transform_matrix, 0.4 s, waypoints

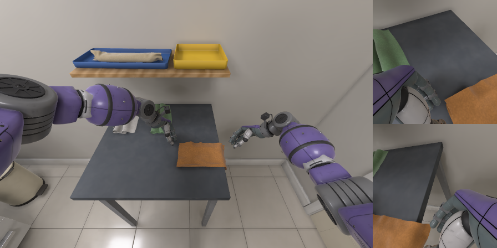R 576 -220 30, -33 67 -66, 91 4 -41, 31, tips 15 24 124, 21 69 125, 4 70 125, -13 70 122. L 579 61 48, -41 -35 -84, -91 9 40, 25, tips 15 -27 124, 21 -66 125, 4 -67 125, -12 -67 122. Base. Head 0 45. Camera 167 0 561, 71 0 -70, 0 -100 0
right matrix: 0.248 0.910 -0.332 0.576 0.738 0.045 0.673 -0.220 0.628 -0.412 -0.660 0.030; gripper: 0.031; thumb: 0.015 0.024 0.124; index: 0.021 0.069 0.125; middle: 0.004 0.070 0.125; ring: -0.013 0.070 0.122
left matrix: 0.068 -0.911 -0.408 0.579 -0.931 0.089 -0.355 0.061 0.359 0.403 -0.841 0.048; gripper: 0.025; thumb: 0.015 -0.027 0.124; index: 0.021 -0.066 0.125; middle: 0.004 -0.067 0.125; ring: -0.012 -0.067 0.122
base: 0.000 0.000 0.000
head: -0.001 0.780

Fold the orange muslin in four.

right matrix: -0.071 0.921 -0.382 0.567 0.661 0.330 0.674 -0.247 0.747 -0.205 -0.632 0.041; gripper: 0.032; thumb: 0.015 0.023 0.124
left matrix: -0.138 -0.951 -0.277 0.568 -0.861 0.253 -0.441 0.092 0.490 0.177 -0.854 0.082; index: 0.021 -0.067 0.125
